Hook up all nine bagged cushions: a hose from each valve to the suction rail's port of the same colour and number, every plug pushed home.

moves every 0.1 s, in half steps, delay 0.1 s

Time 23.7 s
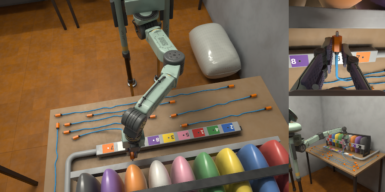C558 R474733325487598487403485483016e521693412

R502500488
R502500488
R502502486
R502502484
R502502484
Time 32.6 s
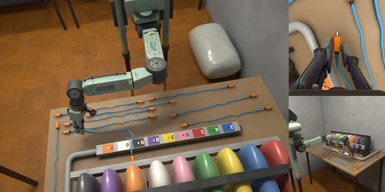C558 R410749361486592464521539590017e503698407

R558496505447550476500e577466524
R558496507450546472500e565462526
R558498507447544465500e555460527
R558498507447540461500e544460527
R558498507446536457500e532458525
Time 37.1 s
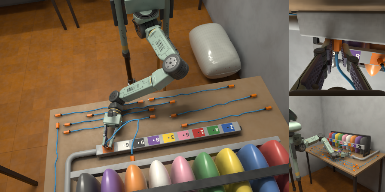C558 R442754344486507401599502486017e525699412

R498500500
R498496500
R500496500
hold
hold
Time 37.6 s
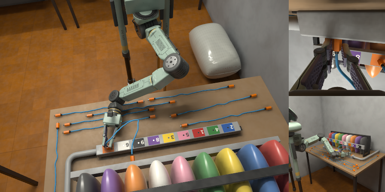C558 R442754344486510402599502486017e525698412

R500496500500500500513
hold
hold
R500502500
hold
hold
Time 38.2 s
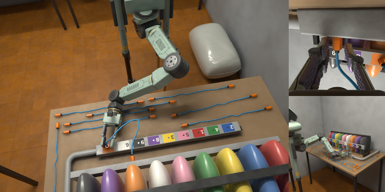C558 R442754344486510402599502486030e525697413

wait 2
R504494527e504488503
R509488560e509482507
R514482593e517482511
R514478607502500502500e519488511
R506474602513498510500e521488511
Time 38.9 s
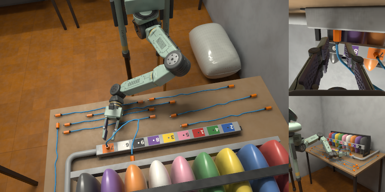C558 R444751358485510402599502485030e529694415

R491476584525496520500
R472478552541494533500
R454482519554490543500
R449482502562484546500
R447482502562480546500
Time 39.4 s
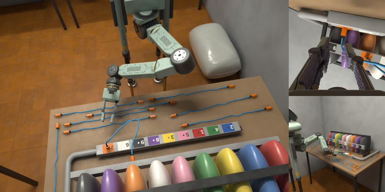C558 R438745373485539409595531497030e533697416

R447484502562474544500e472530484
R449488502561468540500
R447490504559464536500
R444492506558460533500
R440494507558454529500
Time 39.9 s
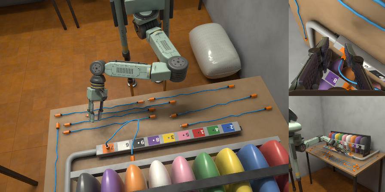C558 R424741373485577438571552547030e521705410

R436494508559450525500
R432496510555444521500
R424496508554440517500
R411500510551436512500
R401506511547432509500
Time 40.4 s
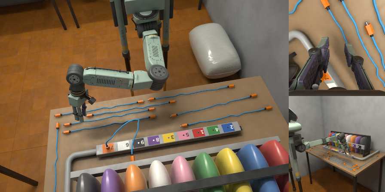C558 R408740375488596474530528591030e500709405

R403534511536438506500e392502505
R414560509524450502500e413512511
R444568506512470500500e448522508
R476560500502488500500
R497534495
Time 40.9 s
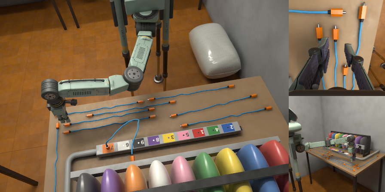C558 R385750379491600500482498598030e474712407

hold
hold
hold
hold
hold
R502516500500502500500
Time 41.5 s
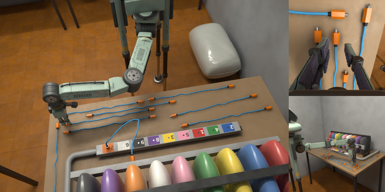C558 R384754378490599499481499598030e474714407

R502532498
R503544496500502500500
R503546496
R500536498
R500524500
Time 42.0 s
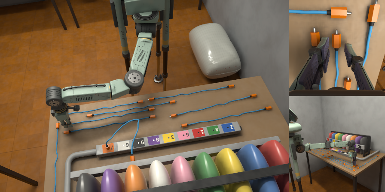C558 R385762377490599499482500598030e475719407

hold
hold
R500500500
hold
R500500500500500500470
hold
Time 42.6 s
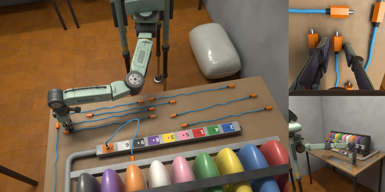C558 R385766377490599499482500598029e475721407

hold
hold
hold
hold
hold
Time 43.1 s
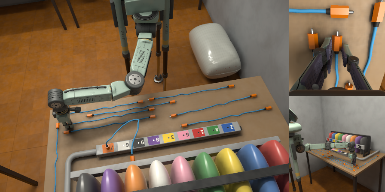C558 R385765377490599499482500598017e475721407

hold
hold
hold
R500474500
R500444500500496500500e498464498
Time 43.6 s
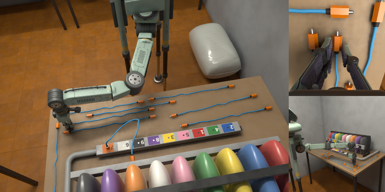C558 R385764377490599499482500598016e475720407

R505414497502486502500
R509394491503474505500
R516388486505464507500
R521388485507460507500e506444499
R525390480507460507500e510442502
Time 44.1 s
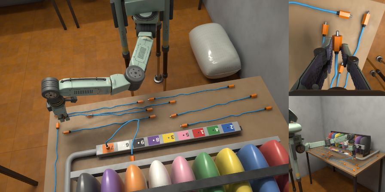C558 R387740375486599499462496592016e476710407

R530392474507458507500e517432505
R543404468507454507500e529434507
R557410460505452507500e538442506
R570430454507454509500e544466501
R582448444507452509500e555480500
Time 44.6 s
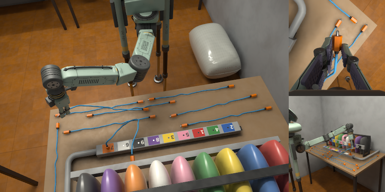C558 R401711366479598497426486565016e484692408

R588470439507452509500e559492499
R595484438507452509500e563498500
R597490436507452507500
R597490438507454507500
R597492436505454507500
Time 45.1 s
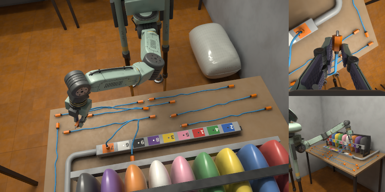C558 R426706349473596493407476526016e500691408

R599496436505456507500
R593512438505458507500e544504505
R582532442505460507500e540514502
R560566451503464507500e541538498
R536594461503470505500e535556497
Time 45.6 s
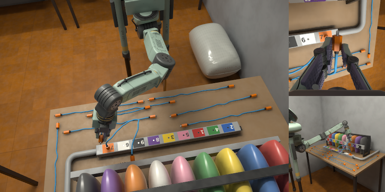C558 R448712334471595487406469489016e511695409

R517608466502482502500e525560498
R507600467e505552495
R505564466e489528494
R505528468
R503504482
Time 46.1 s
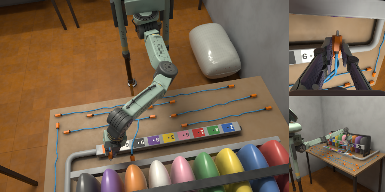C558 R451733325471595486407468481016e513705408

hold
hold
hold
R500500498
R501500494
R502498490
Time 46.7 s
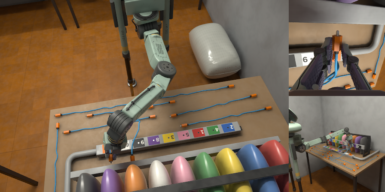C558 R451733324471595485407468481016e511705407

R502498490
R502500490
R502500488
R502500488
R502498488
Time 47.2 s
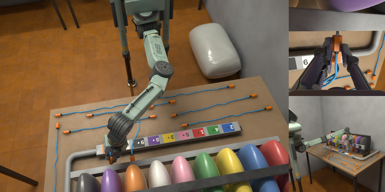C558 R452733321471595486407468481016e508704407

R502500488
R502500486
R502500484
R503502482
R503502482
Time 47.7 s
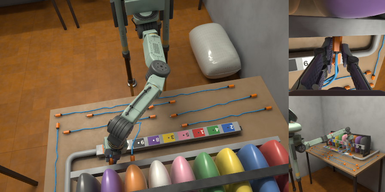C558 R452733319471595487407469481016e503702406

R503502482
hold
hold
R502500490
R501500492
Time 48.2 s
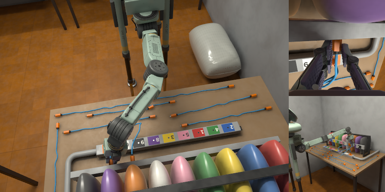C558 R452733318471595487407469481016e502701406

R503500496
R502500500
R502500502
hold
R500500502
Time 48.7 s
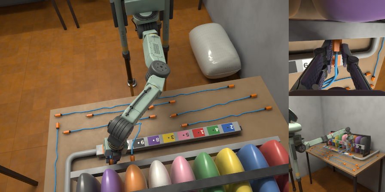C558 R452733318471594486407468482016e504702406

hold
hold
R502500502500500500513
hold
hold
hold
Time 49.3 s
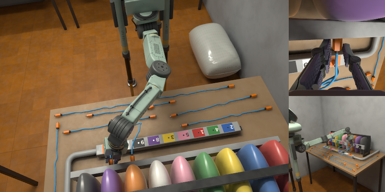C558 R452733319471594485407468481030e505703407

hold
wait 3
R507474505
R515446508496504499500
R518418515483522491500e527460510
R517406519468542483500e546456517
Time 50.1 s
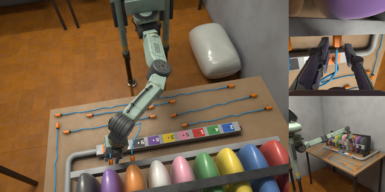C558 R454725320471594484406468485030e508698408

R516412527457556475500
R521430536454562471500
R528450555459570465500
R535470572472576461500e578490532
R538486583482582457500e568488533
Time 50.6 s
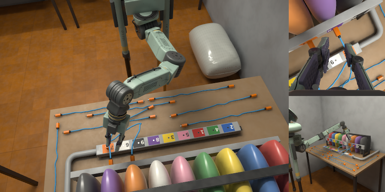C558 R459707329479591463408495539030e523693413

R537496585489584456500e558490531
R539500585493588454500e554492533
R538502583495586457500
R538500583497588457500e549482538
R536500581499588457500e549468546
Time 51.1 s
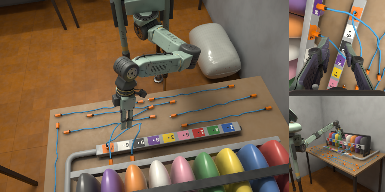C558 R470705353489592464476533591030e543690424

R536500581499588457500e544468545
R536500579500588460500e543466551
R536502579504588460500e539476547
R536504579506588462500e534488540
R534514578509590465500e536488544
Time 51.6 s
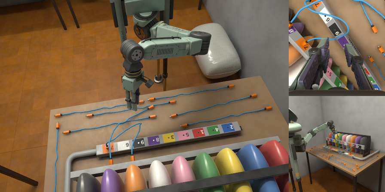C558 R480705375497595468561527575030e555683437

R531526572517586468500e530490539
R527544559524584473500e520494527
R520560542531582481500e509508507
R510572526536580487500e499510494
R504580515538580492500e490508484
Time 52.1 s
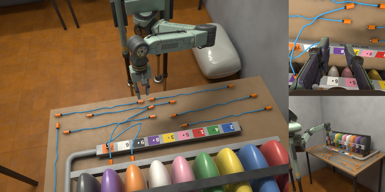C558 R487715390502599484599501517030e560683443

R503588509530584492500e493520481
R503600507521590495500e498548475
R503610505515586496500e504568476
R503614505510578498500e503572480
R501590504504546499500e507552493
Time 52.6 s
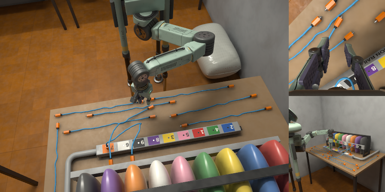C558 R488740392506600506582499442030e559692438

R499562504500516500500
R500532502
hold
hold
hold
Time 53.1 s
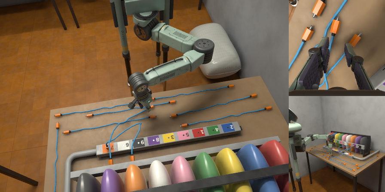C558 R488755393508599507568500427030e560701437

R490508496500504500496
R483518493500508500500
R479524493500508500500
R481528495500506500500
R486532498
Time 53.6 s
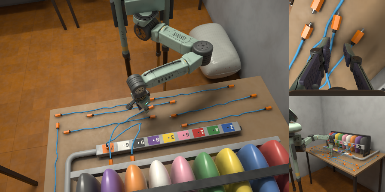C558 R485758392508599507565500424026e558702434

R494532499
R503526509
R507518517e516506515
R519510521e519498521
R527502518
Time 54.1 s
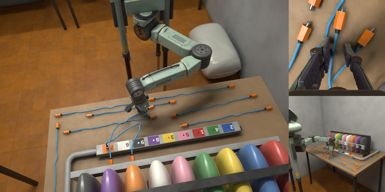C558 R485765394508599506564500423026e559706435

R532500517
R532502515
R524502512
R517502509
R509502505
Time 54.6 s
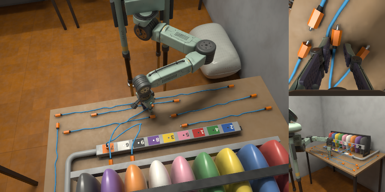C558 R491765398508599506564500423026e564706441

hold
hold
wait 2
R503502505
R505502507
R505502507
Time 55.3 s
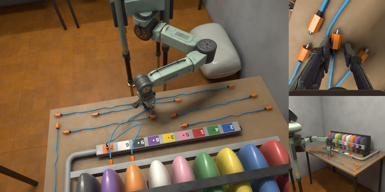C558 R493765399508599506564500423026e565707442

hold
hold
hold
R500502500500502500474
hold
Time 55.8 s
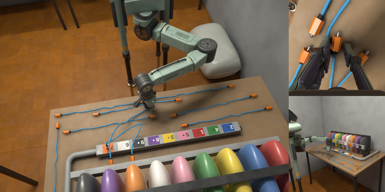C558 R493765399508599506564500423025e565707443

R500500500500500500500
hold
hold
hold
hold
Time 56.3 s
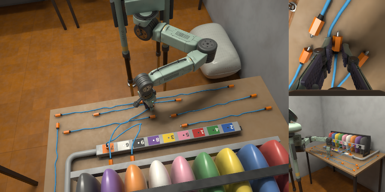C558 R493765399508599506564500423017e565707443

hold
hold
hold
R500478498
R501450492500494500500e496468499
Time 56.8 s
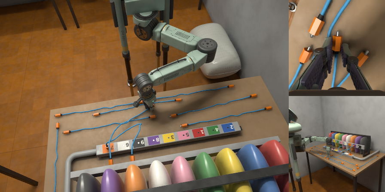C558 R493765399508599506564500423016e565707443

R507430469496468499500e489452494
R513426441492442499500e487452492
R519448420481430503500e492470497
R522476410469430507500e505490509
R518494424457444514500e524510530
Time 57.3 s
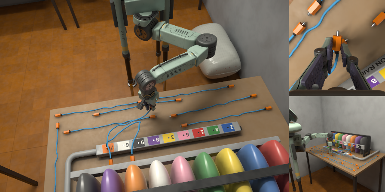C558 R496750388506600502587496450015e563697442

R513498439449460518500e537524548
R509500455444474522500e548540566
R508500465442486521500
R505498470442496519500
R504498472441502517500
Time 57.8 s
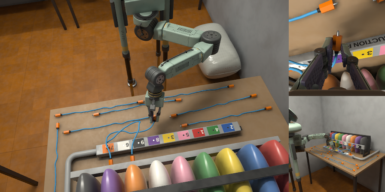C558 R499749373495591460599498485015e572704454

R502498476441506517500
R501496480439506517500
R501496482441504515500
R500496484441504517500
R499496484441504517500
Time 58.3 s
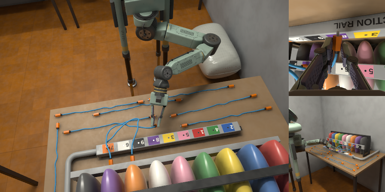C558 R500748366482556419598505481015e578730475

R499496482443504515500
R495504465454504511500
R492512450466502509500e439600505
R487514451481502505500e454564481
R490510462e476530474
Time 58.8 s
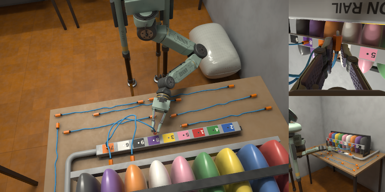C558 R500748358475513404597507476015e566763488

R495504481e491508480
Re497502493
R500500500
hold
hold
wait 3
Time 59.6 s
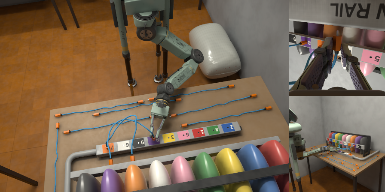C558 R498749353474510404597507475015e563767484

R498506502498500498500
R498510502499500496500
R500512502
R500512500
R500512500
R498512500
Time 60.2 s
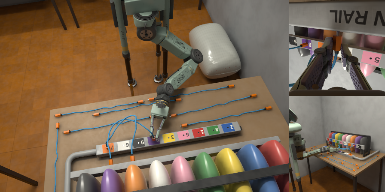C558 R498752353474510404597505475015e562768485

R500514500
R500516500
R500520498
R500522498
R500524498
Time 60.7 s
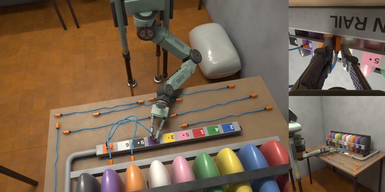C558 R498753353474508404597504475015e560770487

R500526498
hold
R498516498
R498512498
R500506498
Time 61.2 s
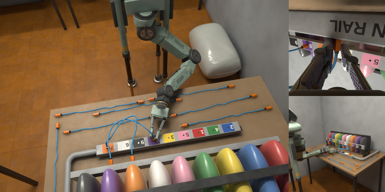C558 R498754353474508404597504475015e560770487

R500502498
R500498498
R500496498
hold
R500496500
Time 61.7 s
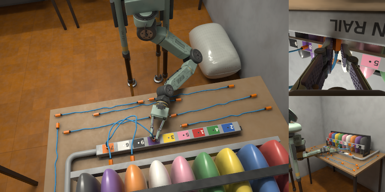C558 R498754353474511404597505475015e562768486

hold
hold
R500500500500500500500
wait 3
R500500500500500500514
hold
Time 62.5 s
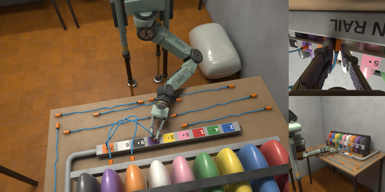C558 R498754353474511404597505475016e562768486

R500500500
hold
hold
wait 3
R500502502498500500500
hold
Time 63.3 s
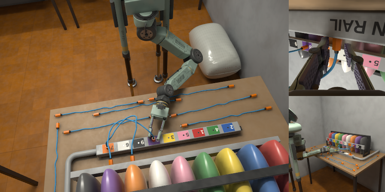C558 R498754353474511404597505475029e562768486

hold
hold
R506492523
R514486553
R522480580
